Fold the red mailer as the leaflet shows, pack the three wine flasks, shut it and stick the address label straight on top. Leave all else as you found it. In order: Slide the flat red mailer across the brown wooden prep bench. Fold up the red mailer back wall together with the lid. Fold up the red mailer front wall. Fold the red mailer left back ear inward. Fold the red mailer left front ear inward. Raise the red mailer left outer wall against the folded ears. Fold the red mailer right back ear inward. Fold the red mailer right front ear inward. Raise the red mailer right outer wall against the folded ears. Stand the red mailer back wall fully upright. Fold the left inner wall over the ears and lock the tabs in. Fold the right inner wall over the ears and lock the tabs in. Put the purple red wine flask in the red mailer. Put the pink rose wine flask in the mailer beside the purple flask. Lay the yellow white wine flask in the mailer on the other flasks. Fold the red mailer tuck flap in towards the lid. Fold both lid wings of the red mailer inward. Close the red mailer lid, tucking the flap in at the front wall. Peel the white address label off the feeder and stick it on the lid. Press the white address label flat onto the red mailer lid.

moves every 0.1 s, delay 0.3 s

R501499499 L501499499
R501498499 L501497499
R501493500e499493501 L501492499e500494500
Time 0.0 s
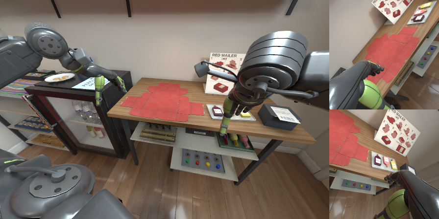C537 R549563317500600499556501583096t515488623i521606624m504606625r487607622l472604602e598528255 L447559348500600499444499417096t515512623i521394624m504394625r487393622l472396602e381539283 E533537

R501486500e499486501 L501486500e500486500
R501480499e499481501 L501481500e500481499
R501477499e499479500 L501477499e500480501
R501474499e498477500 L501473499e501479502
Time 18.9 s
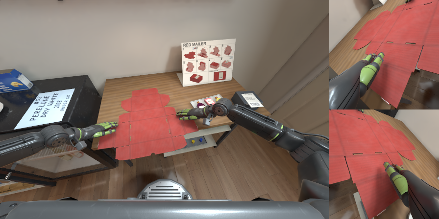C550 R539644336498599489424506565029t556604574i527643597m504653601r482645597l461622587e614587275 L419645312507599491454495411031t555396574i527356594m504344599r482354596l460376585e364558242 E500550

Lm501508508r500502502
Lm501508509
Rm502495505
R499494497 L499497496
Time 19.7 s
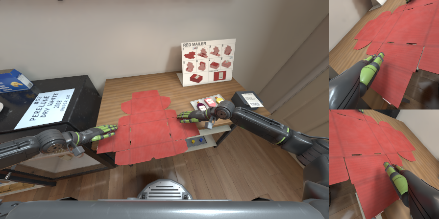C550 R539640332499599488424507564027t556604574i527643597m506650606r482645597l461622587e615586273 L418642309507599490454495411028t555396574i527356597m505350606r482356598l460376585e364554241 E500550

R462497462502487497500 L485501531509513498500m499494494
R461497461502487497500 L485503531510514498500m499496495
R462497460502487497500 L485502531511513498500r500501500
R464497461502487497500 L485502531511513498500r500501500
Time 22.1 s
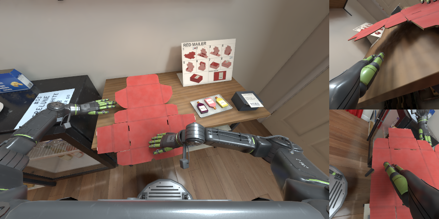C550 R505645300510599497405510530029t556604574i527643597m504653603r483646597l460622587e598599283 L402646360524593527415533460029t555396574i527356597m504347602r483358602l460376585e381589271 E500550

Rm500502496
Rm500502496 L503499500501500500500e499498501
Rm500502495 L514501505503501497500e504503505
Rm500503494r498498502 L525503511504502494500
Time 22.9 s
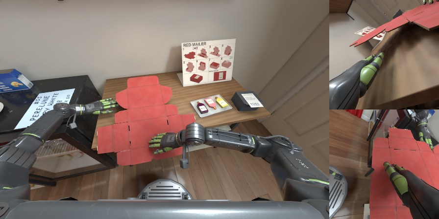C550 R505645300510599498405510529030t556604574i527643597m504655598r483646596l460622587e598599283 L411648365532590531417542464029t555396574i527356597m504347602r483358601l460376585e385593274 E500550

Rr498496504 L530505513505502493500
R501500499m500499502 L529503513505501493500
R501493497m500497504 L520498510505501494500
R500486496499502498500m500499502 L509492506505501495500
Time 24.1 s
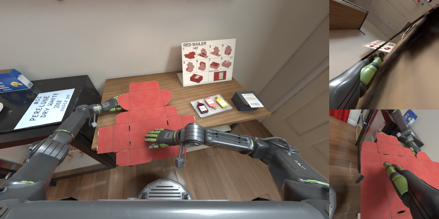C550 R496642305494600504410493542029t556604574i527643597m504654602r483645598l460622587e596603280 L430648374549577540425561474029t555396574i527356597m504347603r483358601l460376585e399601283 E500550

R489512510505505508500 Lm500501500
R495514505503502504500
R499515502501501502500 Li500500501m500501500
R500516500r499500500 Li500501501m500496494
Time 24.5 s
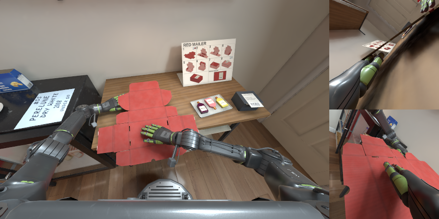C550 R489647312478597513418474550029t556604574i527643597m504653602r483646597l460622587e593611273 L430648374549577540425561474028t555396574i527357597m504349606r483358601l460376585e399601283 E500550

R501517499m500498502r499499501 Li499500500
R502518499m500497504r500498502 Li500499499
R502515499i500499501l500501499 Lr500501500
R502511498r500497503 Li500498498r499497496
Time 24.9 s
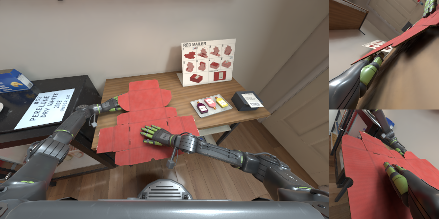C550 R488653313474595516419470550031t556604574i526645596m504656598r482647595l460622586e592614270 L430649374549577540425561474026t555396574i527358599m504351607r483358601l460376585e399601283 E500550

Ri501497503m500495506l500500499 Lm500501500
Ri501496505m501493508r500496503l500500499 Li500498498m500497496
Rm501493508r500497502 L501496499501500500500i500499499
Rm501493509r500496503l500501498 L502482496507501502500i500500499r500497496e484498486
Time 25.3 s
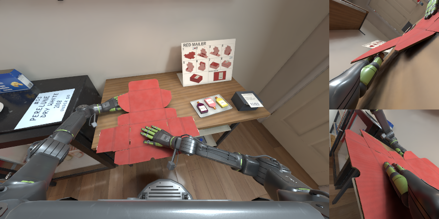C550 R487654313472594518420467550033t556604574i526646593m504657598r482647595l460623586e592614269 L430648374549577540425561474027t555396574i527356597m504351607r483359602l460376585e399601283 E500550

Ri501495505m501492509r500498501l500501497 L504467491512502504500t499500500i500502501
Ri501495506m501493508r500497501l500501497 L506462484511502505500i500500499
Ri501495506r500499499l500501496 L507464479506502506500t499499500i500498497
Rm501492509r500500498l500501497 L509469472501503506500t500499499i500498498
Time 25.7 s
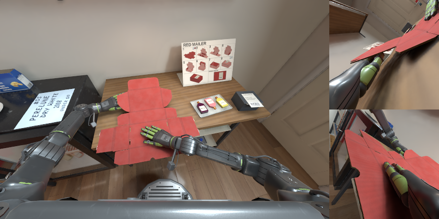C550 R487654313472594518420467550032t556604574i527645595m504656599r482646596l460622587e592614268 L431641373547575547423561481027t555396574i526358598m504350606r483358601l460376585e393600278 E500550

Ri501494507m501491510r500500497l500501500 L509476466496503506500i500499500
R502509498r500498500l500499503 L508485463492501506500t503500498i500501501e474474477
R502509498i500493508m501490511r500498503l500499502 L508492461490501506500e476471478
Rm501489512r500498504 L507498460489501506500t505501499
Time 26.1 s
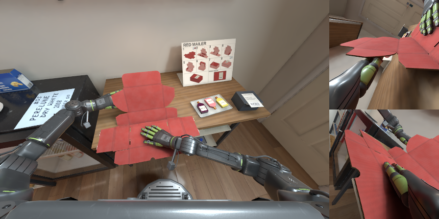C550 R487654313472594518420467550032t556604574i527646594m504657598r482647593l460624583e592614269 L433629362542578547417554485028t552396575i527355595m504350606r483358601l460376585e381593266 E500550

Ri500492508m501488512r500499503 L506503461488501506500t505501499
Rm501488513r500499503 L505506466489501506500t505502499
Ri501492509m501487513 L505509470490501505500t505502500
Rr501498503 L504513473490501504500
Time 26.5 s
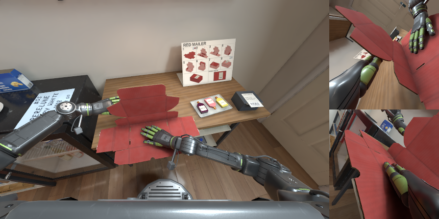C550 R487654314472594518420466550031t556604574i527645595m504656599r482646594l460623585e592615269 L435628344534588533412542477027t554395574i526357597m504350606r483358601l460376585e372581257 E500550

Ri501492509m501487513 L504515475491501504500
Rm501487513r501498503 L503516476491501505500
Rr500498504 L503515478492501505500
Rm501486513 L502508486495501503500
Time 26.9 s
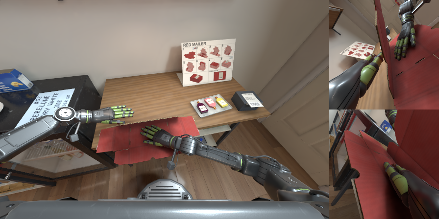C550 R487654314471594518420466550030t556604574i527644596m504655600r482646596l460623585e592615269 L436634331528594520409532473027t556396574i526357597m504350606r483358601l460376585e369576254 E500550

Rm501486514r500499502 L501501497499501500500t503502501
Rr500497503 L499491513505500498500
Ri501492507r500498502 L497482528509499496500t506503501
Rr500499502 L495479535511499495500e504506510
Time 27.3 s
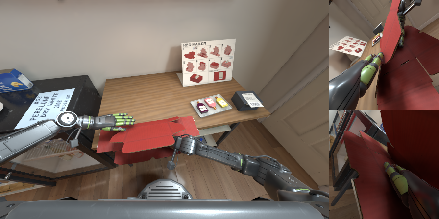C550 R487654314471594518420466550030t556604574i527644597m504654601r482645597l460623585e592615269 L437637325524596511408527471026t553395574i526357597m504350606r483358601l460376585e369575253 E500550

Rm501486513 L494481535511499495500
Ri500491508 L493487535509499495500t501501501
Ri500491509m501486514 L493494535508499495500t500500501
Rr501498502 L493498532507498495500t499500500
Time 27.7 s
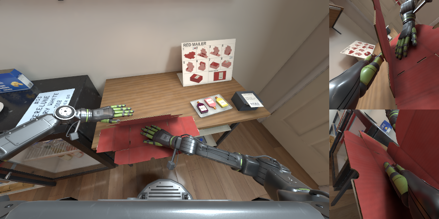C550 R487653314471594518420466550029t556604574i527643597m504654601r482645597l460623585e592615269 L435630339531592525411537474029t558397574i526357597m504350606r483358601l460376585e370578256 E500550

Rr501499501 L494499528506498496500t499499500
Rr501498501 L494502524505499497500
Rm501487512r500499500 L494505520504499497500t495498500
Ri501492508r500499500 L494506517504498497500t497499499
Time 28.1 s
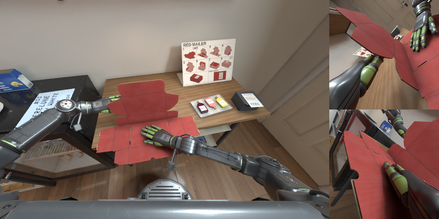C550 R487653314471594518420466550029t556604574i527642598m504653602r482644599l460623585e592615269 L432628354537586535415547476029t558398575i526357597m504350606r483358601l460376585e376586263 E500550

Ri501493508r500500499 L494507515t500500499
Ri501493507r501500499 L495507513501499499500
Ri501494506r501500498 L495507511501499500500t501500500
Ri501495506r500501497 L494507510
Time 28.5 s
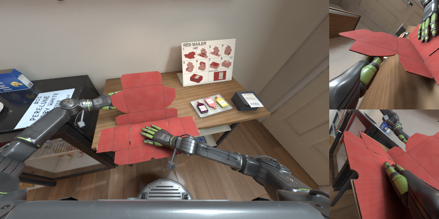C550 R487653314471594519420466550028t556604574i527642598m504653603r482644599l460623585e592615269 L430631362540582540417551477027t554396574i526357597m504350606r483358601l460376585e381592268 E500550

Rr500502496 L494507509500499500500
Ri501495505r500502495 L498504505500499500500
Ri500494506r500503494
Ri500490509
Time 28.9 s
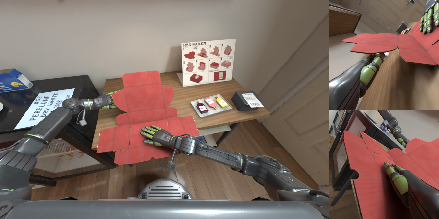C550 R487653314471594518420466550029t556604574i527643598m504653602r483645598l460623585e592615269 L427634367540582541418552477027t555396574i526357597m504350606r483358601l460376585e384594272 E500550

Ri501495505m502487512r500499501
R504511497i501495504m502487512r500499503 L497499499
R504506497i501495503 L482499495e494494496
R504500497r500498503 L467498491e491491494
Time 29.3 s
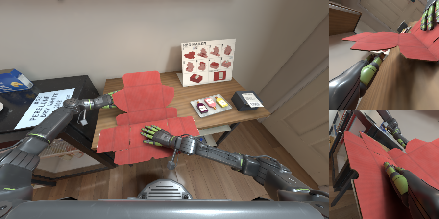C550 R487653314471594518420466550029t556604574i526642599m504653602r482647593l460623585e592615269 L427635367540582541418552476027t555396574i526357597m504350606r483358601l460376585e384594272 E500550

R503494497r500498502 L460497488
R503490498i500497502 L461496486
R503487499498498496500i499500500 L469494478498500502500
R502484501498497496500i500504497m500492507 L478492469495500504500
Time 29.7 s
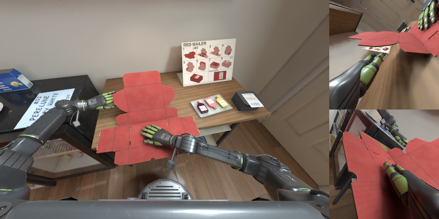C550 R488651313474595516419469551025t556604574i527639600m505650605r483645597l460623585e592614270 L415634364540582541418552476027t555396574i526357597m504350606r483358601l460376585e382591269 E500550

R501481503499494496500i500505496m500496503 L492490460492500506500
R500479505499491497500m499507494 L504489455491500507500e475466463
R500478507499489496500m499511491 L511489452490501507500e478459466
R500478509499488495500m499511490 L512489452489501507500e483455471
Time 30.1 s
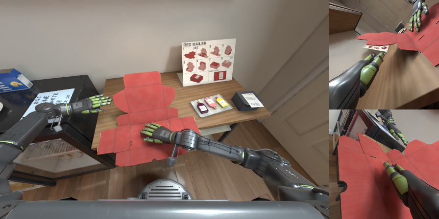C550 R488645314478597513416474547022t556604574i527642598m506640614r483645597l460623585e593609276 L404632351535587536415546473027t555396574i526357597m504350606r483358601l460376585e374584259 E500550

R499477510499487495500m499506494 L511489453489500507500
R499477510499486495500 L511490453490500507500
R499477509499486495500 L514491453490502506500
R499477509499486495500m500501498 L518493455491504505500
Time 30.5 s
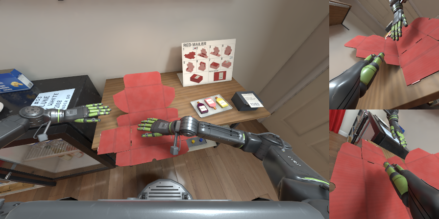C550 R488636318482598508407481531029t556604574i527643597m505653603r483645597l460623585e592598289 L407628330525595521411531467027t555396574i526357597m504350606r483358601l460376585e365564245 E500550

R500477509498487495500 L527499462493508504500
R499477509498487495500m500500499 L536505469496512503500
R499478510499486495500m500499501 L542511478498515501500
R499477509499486495500 L545513485499516499500
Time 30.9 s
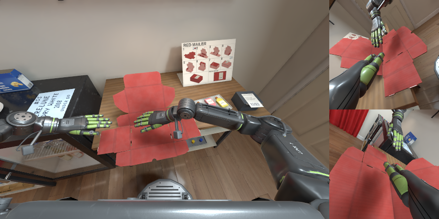C550 R488626323489599504401489511030t556604574i527643597m504654601r483645597l460623585e588586299 L415626310517598508407519469027t555396574i526357597m504350606r483358601l460376585e365546240 E500550

R499477509499487495500 L546514487500517498500
R499479508499488496500e484481513 L543513488501516498500
R500486504499492498500 L527508492501509499500
R501495501500497499500 L510501497500503500500
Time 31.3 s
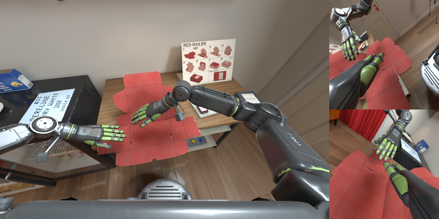C550 R487616327497600500401497488029t556604574i527643597m504653602r483645597l460623585e582578305 L436633301519598501402519495027t555396574i526357597m504350606r483358601l460376585e365562243 E500550

hold
hold
hold
hold
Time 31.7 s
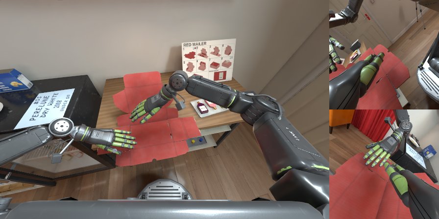C550 R487613328499600499402499483029t556604574i527643597m504653602r483645597l460623585e579575307 L441634300519598500402519501027t555396574i526357597m504350606r483358601l460376585e366570245 E500550

hold
hold
R501499498
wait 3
Rt503498501i499499502
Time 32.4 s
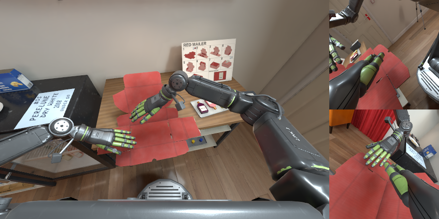C550 R487613328499600499401498483029t556604574i527643597m504653602r483645597l460623585e579575307 L441634300519598500402519501027t555396574i526357597m504350606r483358601l460376585e366570245 E500550

Rt518481511i498491510m500494506r500498502
Rt521452530i496482517m500479516r502490510l502497504
Rt499425543i496474520m500470519r503481516l505493508
Rt456412538i496474516m500463515r504475517l509487513
Rt442431520i498481510r503475513l509486512
Rt460461503m500486502r502483507
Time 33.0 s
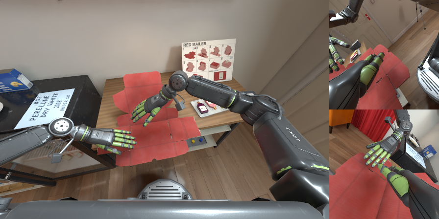C550 R487613328499600499401498483046t577573595i524630611m504638614r484638604l462621588e579575307 L441634300519598500402519501027t555396574i526357597m504350606r483358601l460376585e366570245 E500550

Rt483482497i500496502r501490504l503494504
Rt492493498
B496500504
B484500517
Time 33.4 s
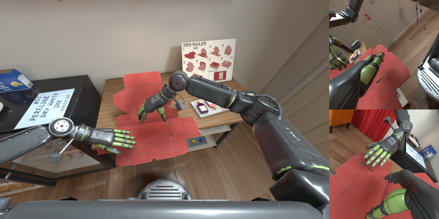C550 R487613328499600499401499483096t522492625i521607624m504607625r487609620l471606601e579575307 L441634300519598500402519501027t555396574i526357597m504350606r483358601l460376585e366570245 E500550

B468499533
B456499545
R500496492 L500497492 B452498548
B457499543
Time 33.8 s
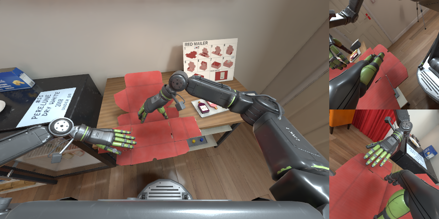C551 R487614327498600499401498483096t516488623i521606624m504606625r488607622l472604602e578575303 L440634298519598500402519501027t555396574i526357597m504350606r483358601l460376585e366569237 E500550

B470499531
R503503508 B487499515
hold
hold
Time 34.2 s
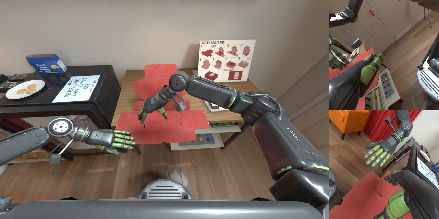C550 R487613329499600500402499483096t516488623i521606624m504606625r488607622l472604602e579575310 L441634301519598501402519501027t555396574i526357597m504350606r483358601l460376585e367570246 E500550

hold
hold
hold
hold
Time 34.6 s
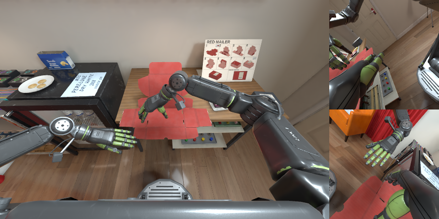C551 R487614328499600499401498483096t516488623i521606624m504606625r488607622l472604602e579575306 L441634300519598500402519501027t555396574i526357597m504350606r483358601l460376585e366570244 E500550

hold
hold
hold
R515500515500503500500 L515506497500501501500
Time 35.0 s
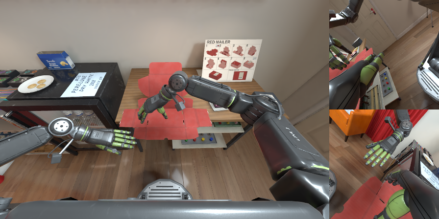C550 R487613328499600500401499483096t516488623i521606624m504606625r488607622l472604602e579575308 L441634300519598501402519501027t555396574i526357597m504350606r483358601l460376585e366570246 E500550

R530501530500506500500 L528513494500502502500
R537503536500508500500 L534515494500503502500
R537504536500508500500 L534515494500503502500
R535505536501507500500 L531516495
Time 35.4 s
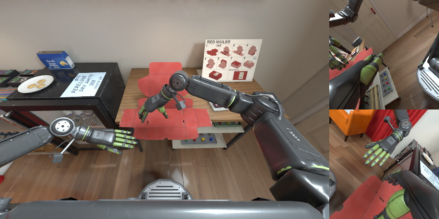C550 R491614333499600499401499486096t516488623i521606624m504606625r488607622l472604602e583575306 L445636299518598500402518502027t555396574i526357597m504350606r483358601l460376585e369576247 E500550

R531509532501507500500 L529517495
R519524520 L525519495500499496500
R508539508e498514496 L520520495501497492500
R502541501 L516521496501495490500
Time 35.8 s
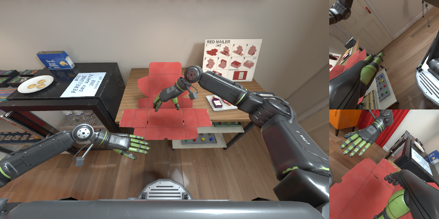C550 R506616349499600500400499497096t516488623i521606624m504606625r488607622l472604602e587576303 L458644297516599499401516505027t555396574i526357597m504350606r483358601l460376585e374589251 E500550

R500533499501501500500 L514521497501494489500
R500524499 L513522498501494489500
R500518499500500500500 L512522497501494489500
R500515499 L512522497501494489500
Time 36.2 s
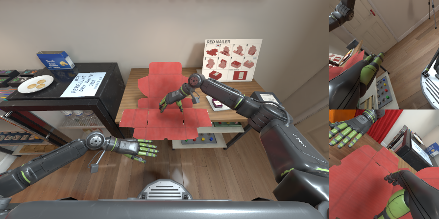C550 R510632353499600500400499500096t516488623i521606624m504606625r488607622l472604602e586582302 L467653295528596501404528500027t555396574i526357597m504350606r483358601l460376585e378597248 E500550

R501513499 L511520498501494490500
R502512499t499501500m499501501 L507513498500496494500
hold
Rm499501502
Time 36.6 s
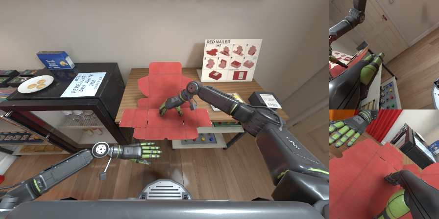C550 R509639353497600500400497500096t516487623i521606624m505606624r488607622l472604602e584585301 L473663295543590505410544491027t555396574i526357597m504350606r483358601l460376585e383606241 E500550

Rt499503501
Rm498502502
Rt499504501
L501499502
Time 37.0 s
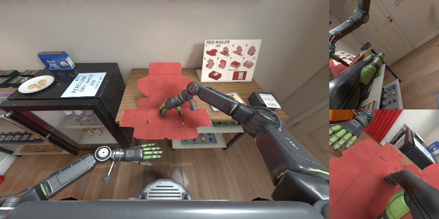C550 R509639354497600501400497500096t516486622i521606624m505605624r488607622l472604602e584586302 L474665295546588506412547489027t555396574i526357597m504350606r483358601l460376585e384607241 E500550

Rt499504501
hold
Rt499505501 L500500501
Rm497503501 L500500501500500499500
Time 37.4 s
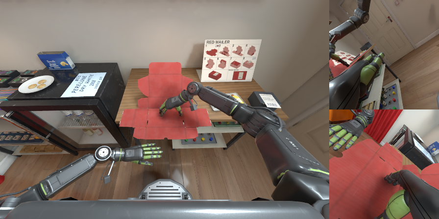C550 R509639354496600501400496500096t516486622i521606624m505606625r488607622l472604602e584586302 L474665295546589506412546489027t555396574i526357597m504350606r483358601l460376585e384607241 E500550

Rt498505501
Rt498506501
hold
Rt499507501
R500513499t499505501 L503501506500498497500
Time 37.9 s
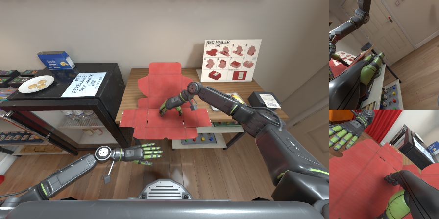C550 R510639354497600501400497500096t515488622i521606624m504607625r488607622l472604602e584585302 L474665295547588506412547489027t555396574i526357597m504350606r483358601l460376585e384607241 E500550

R500515499 L509504516501495492500
R500516499m497501501 L514505523502493488500
Rt498505501 L516505524502493487500
L513497518499494489500
L507483508493496493500e499499504
